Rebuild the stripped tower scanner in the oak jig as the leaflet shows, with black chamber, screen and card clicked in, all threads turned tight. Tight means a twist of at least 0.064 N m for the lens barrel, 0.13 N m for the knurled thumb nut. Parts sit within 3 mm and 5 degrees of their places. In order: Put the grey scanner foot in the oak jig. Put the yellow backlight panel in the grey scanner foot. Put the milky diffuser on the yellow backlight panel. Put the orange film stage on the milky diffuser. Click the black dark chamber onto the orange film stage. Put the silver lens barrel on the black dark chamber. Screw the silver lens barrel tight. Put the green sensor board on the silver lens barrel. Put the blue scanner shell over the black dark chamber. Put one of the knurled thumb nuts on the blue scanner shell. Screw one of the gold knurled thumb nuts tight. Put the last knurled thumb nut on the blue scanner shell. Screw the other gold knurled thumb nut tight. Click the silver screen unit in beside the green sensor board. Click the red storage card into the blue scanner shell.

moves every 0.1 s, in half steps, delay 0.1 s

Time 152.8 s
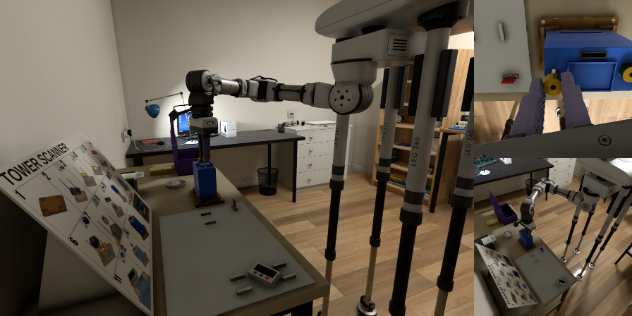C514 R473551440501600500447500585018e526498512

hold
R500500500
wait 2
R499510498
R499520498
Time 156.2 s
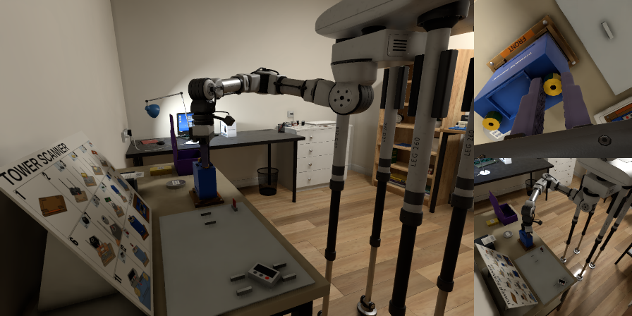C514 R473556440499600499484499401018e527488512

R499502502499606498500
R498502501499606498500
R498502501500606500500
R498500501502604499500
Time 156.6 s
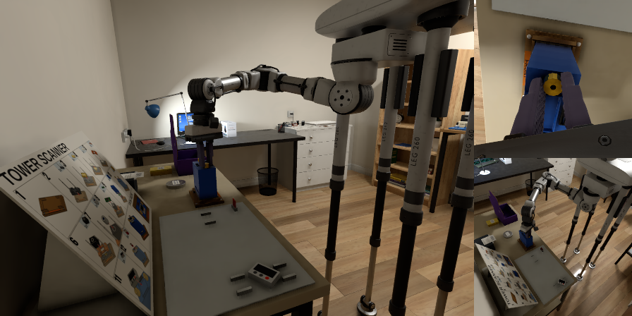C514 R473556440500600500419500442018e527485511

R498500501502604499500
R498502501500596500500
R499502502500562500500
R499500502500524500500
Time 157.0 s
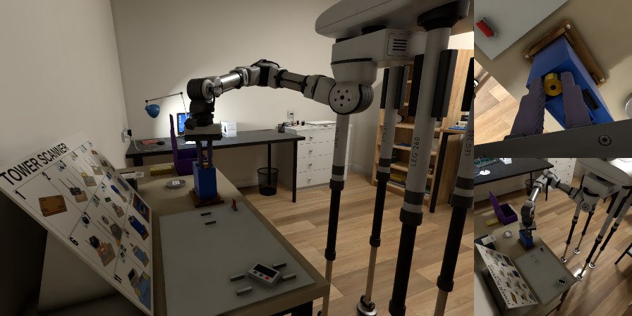C514 R473556440500600501401500514018e527480509

hold
R500502500
hold
hold
R498500501502500499510
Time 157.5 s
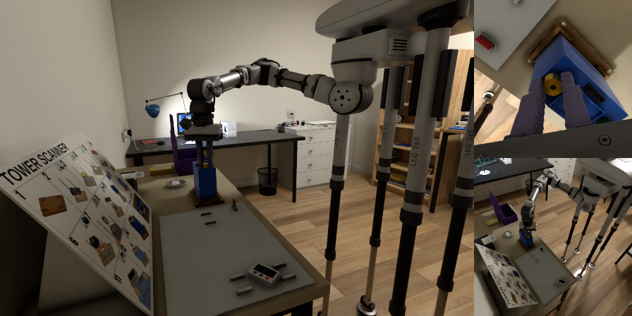C514 R473556440500600500403500524018e528479509

R498500501502500499509
hold
R501502502
R502500499500492500500
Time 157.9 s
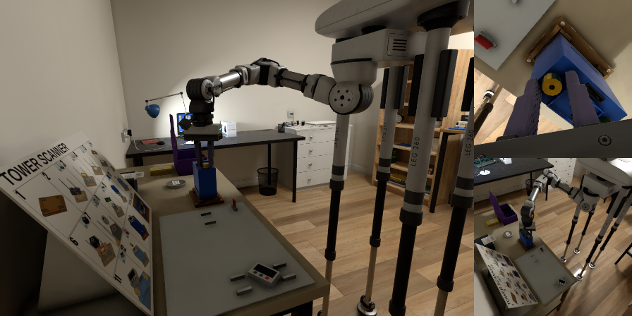C514 R473556440500600501403500525027e527479509

R500500500500456500500
R500500500500416500500
R500500500500398500500e501526512
R502500499500396500500
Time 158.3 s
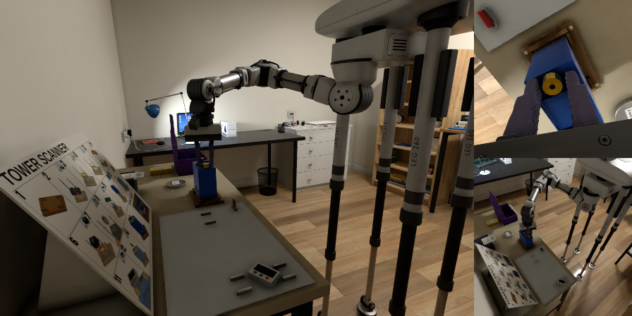C514 R473556440500600501401500483027e527481509

R501500502500396500500
R501500502500394500500
R501500502500394500500
R500500500500396500500
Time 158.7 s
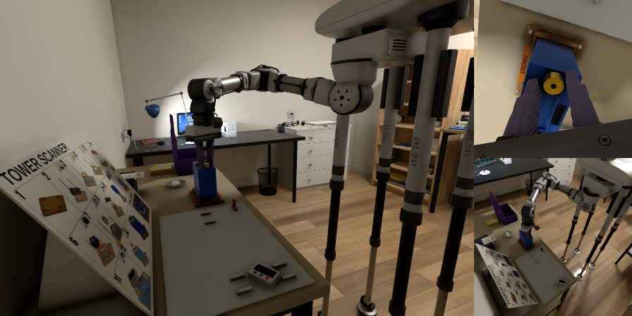C514 R473556440499600500451500413027e527487512

R500500500500396500500
R500500500500396500500
R500500500500394500500
R500500500500394500500
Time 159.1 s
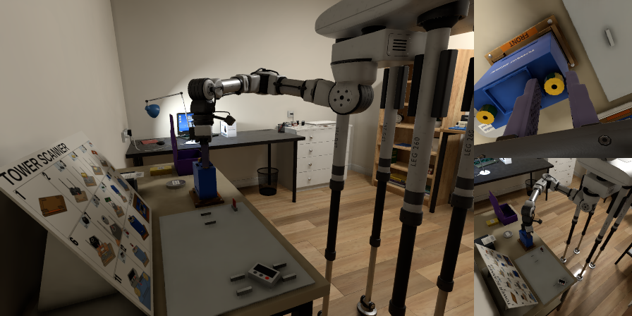C514 R473556440499600500526500404027e527490512

R499500502500396500500
R498500501500396500500
R500500500500394500500
R500500500500394500500
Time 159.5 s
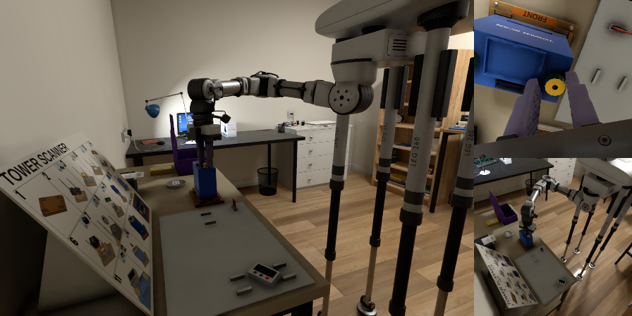C514 R473556440500600499581500442027e527492513

R500500500500396500500
R500500500498396501500
R500500500498394501500
R500500500500394500500
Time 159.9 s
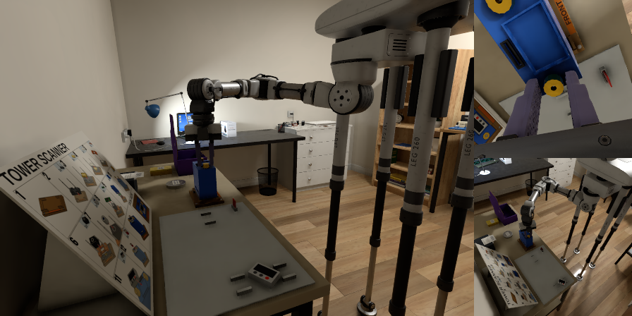C514 R473556440500600498599500516027e527495513

R500500500500396500500
R499500498500396500500
R500500500500394500500
R500502500500394500500
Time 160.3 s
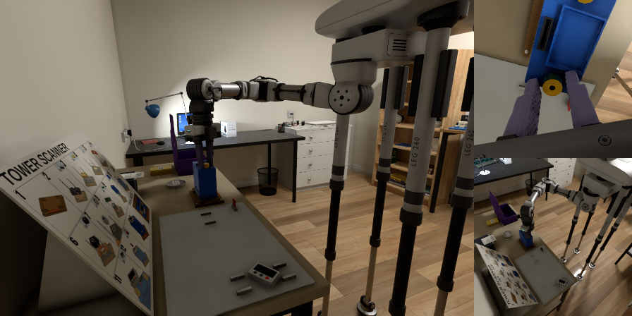C514 R473556440501600499558500581027e527497513

R498502501500396500500
R498500501501402502500
R500498500501438502500
R502498499500478500500
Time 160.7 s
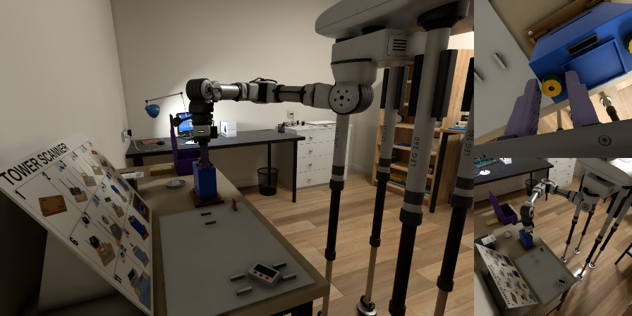C514 R473556440501600500487500599027e526499513

R500500500
hold
R500500500500500500473
hold
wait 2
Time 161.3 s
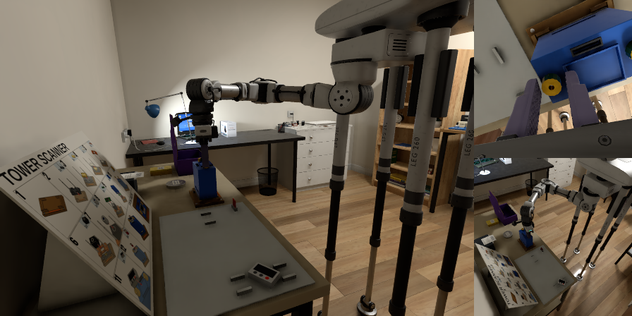C514 R473556440501600500485500599027e526499513

hold
hold
R500500500500508500500
R500502500500544500500e500502500
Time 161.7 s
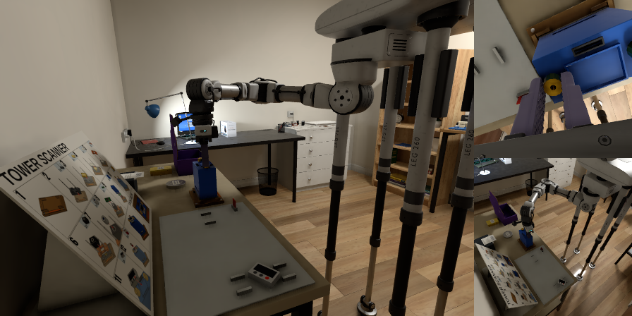C514 R473556440501600500485500599018e526499513

R501502502500584500500
R501500502500602500500
R499500502500606500500
R501500502500606500500
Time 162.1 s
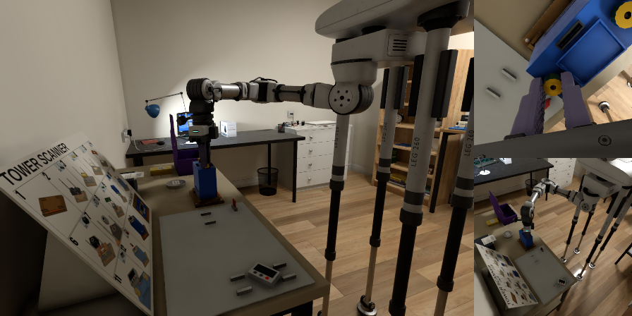C514 R473556440501600500536500593018e526498513

R501500502500606500500e503500503
R501500502500606500500
R500500500500606500500
R500502500500606500500
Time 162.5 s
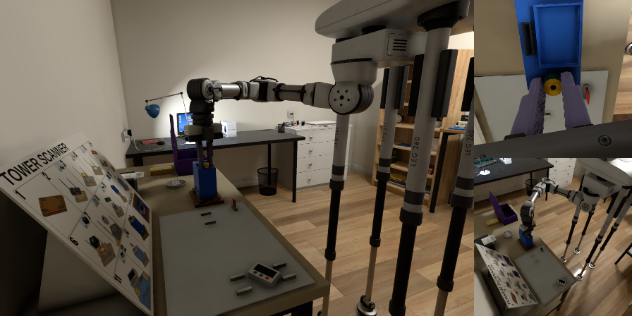C514 R473556440501600499592500540018e527497513

R500500500500606500500
R499500502500606500500
R499500502500606500500
R500502500501606502500
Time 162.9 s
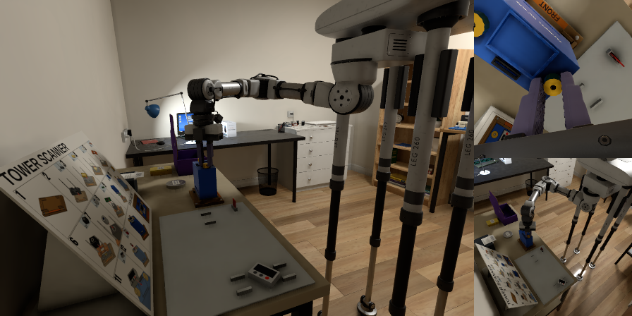C514 R473556440500600498589499454018e527493513

R500502500502606501500
R498500501502604499500e499492498
R499500502500606500500
R499500502500606500500
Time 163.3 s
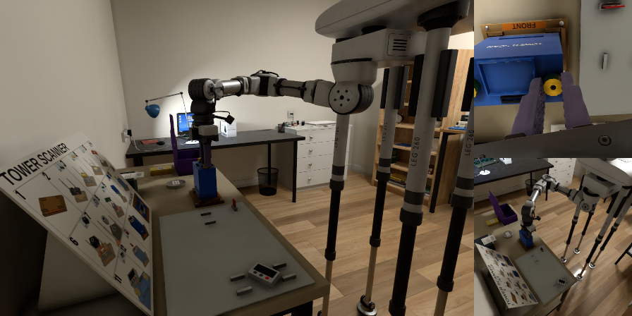C514 R473556440499600499539500408018e527491513

R498502501502606499500
R498502501502606499500
R498502501502606499500
R499502502500606500500
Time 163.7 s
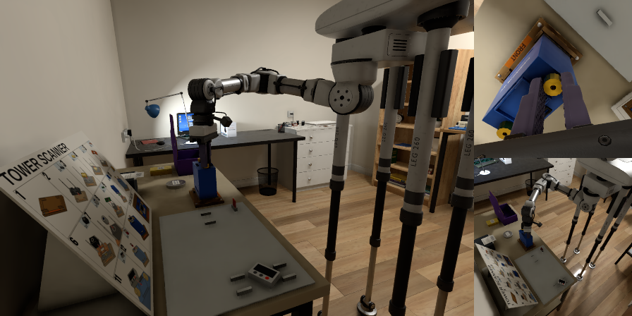C514 R473556440499600500462500407018e527488512

R499502502500606500500
R499502502502606499500e498486494
R499502502502606499500
R499502502500604500500
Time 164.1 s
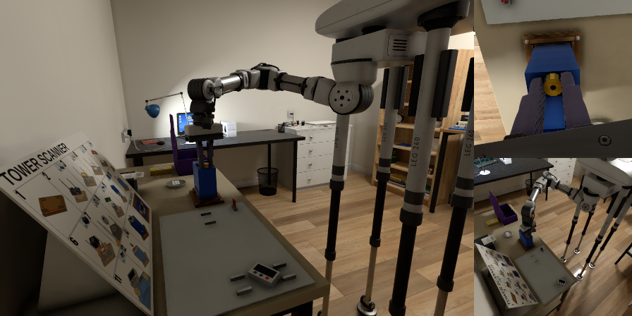C514 R473556440500600501408500462018e527484511

R499502502500596500500
R499502502502562499500
R499502502502524499500
hold
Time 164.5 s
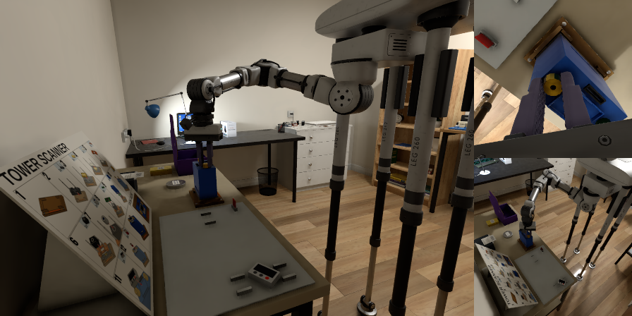C514 R473556440500600501403500525018e527480509

hold
R499502502500500500510
hold
hold
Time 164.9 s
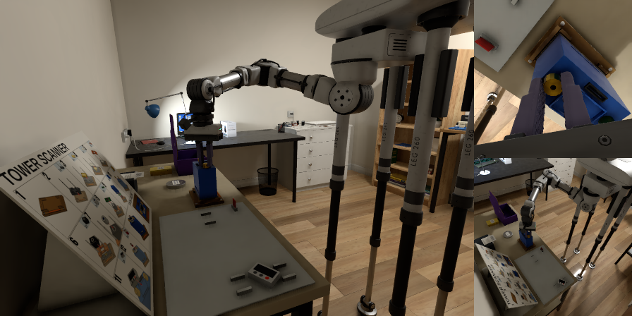C514 R473556440500600500404500528028e528480510

hold
R501500498500492500500
R501498498500456500500
R500498500500416500500
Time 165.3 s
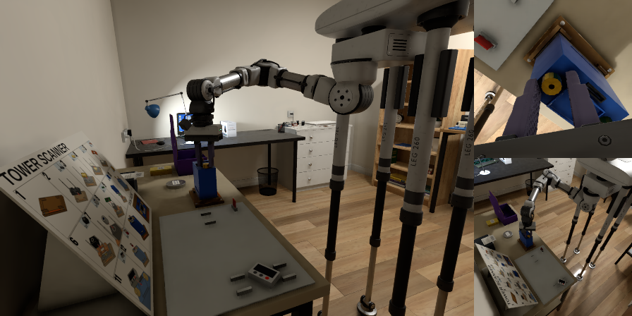C514 R473556440500600501402500522028e527480510

R501500502500398500500
R500500500500396500500
R500500500500394500500
R500500500501394502500
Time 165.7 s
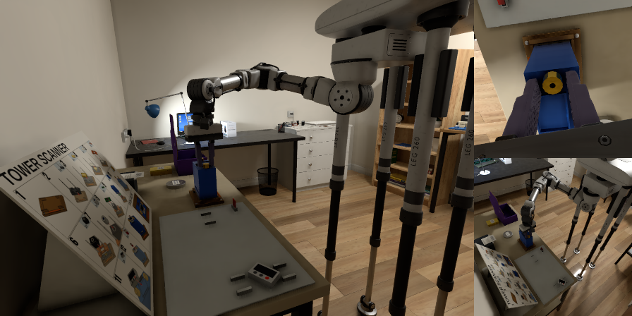C514 R473556440500600501419500441028e527485511

R500500500501394502500e500522506
R502498501500396500500
R501500502500396500500
R500500500500394500500
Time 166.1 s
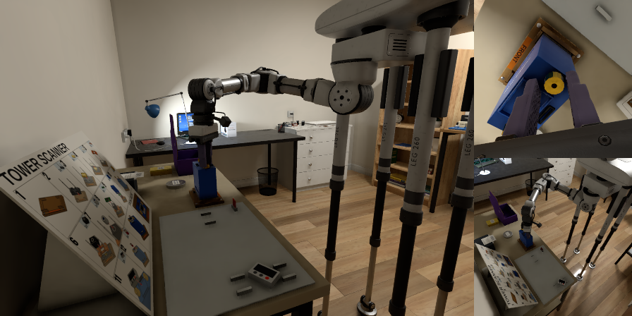C514 R473556440499600500474500403028e527488512

R500500500500394500500
R500500500500394500500
R498500501500396500500
R498500501500396500500
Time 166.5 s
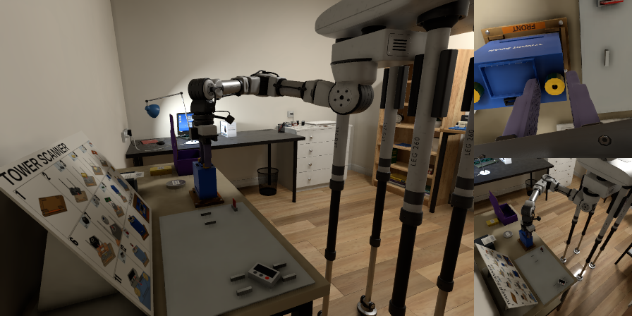C514 R473556440499600499551500414028e527491513

R500500500500394500500
R500500500500394500500
R500500500500394500500
R500500500500394500500
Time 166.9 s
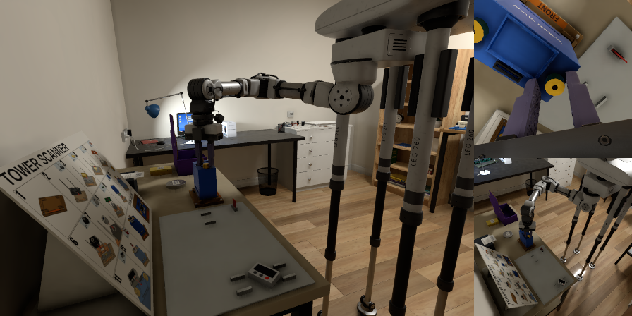C514 R473556440500600499599500485028e527494513

R500500500500394500500
R500500500500396500500
R500500500500396500500
R500500500500394500500
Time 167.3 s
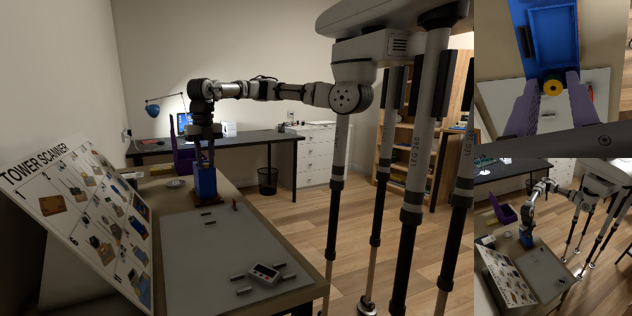C514 R473556440501600499581500559028e527496513

R500502500500394500500
R500502500500396500500
R499500498500396500500
R499498498500402500500
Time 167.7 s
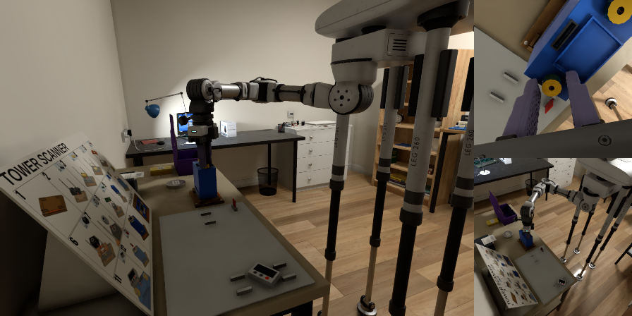C514 R473556440501600500525500597028e526498513

R500500500500438500500
R500500500500478500500
R500500500500496500500
hold
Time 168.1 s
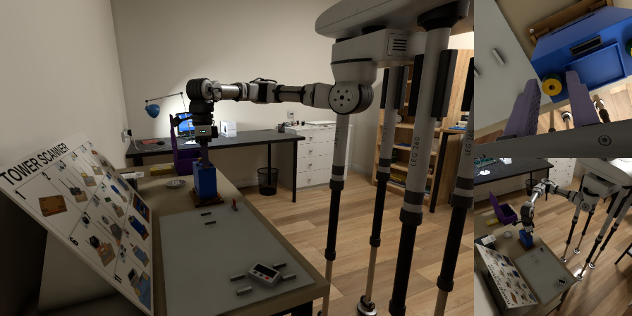C514 R473556440501600500487500599028e526499513

hold
R500500500500500500472
hold
hold
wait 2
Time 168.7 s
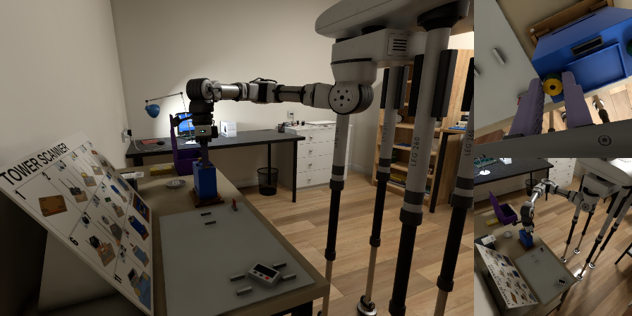C514 R473556440501600500487500599019e526499512

hold
R499500502500508500500
R499500502500544500500e500504500
R501500502500584500500
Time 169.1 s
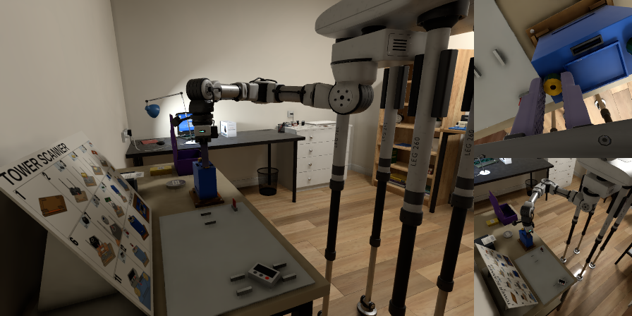C514 R473556440501600500500500600018e526499513

R501500502500602500500
R501500502500606500500
R501500502500606500500
R501500502500606500500
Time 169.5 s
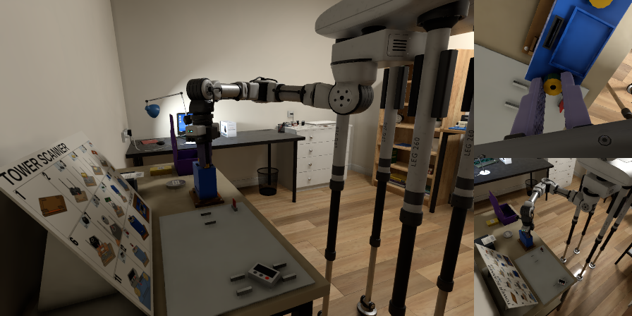C514 R473556440501600499570500571018e527497513

R499500502500606500500e502494501
R501502502500606500500
R500502500500606500500
R500502500500604500500
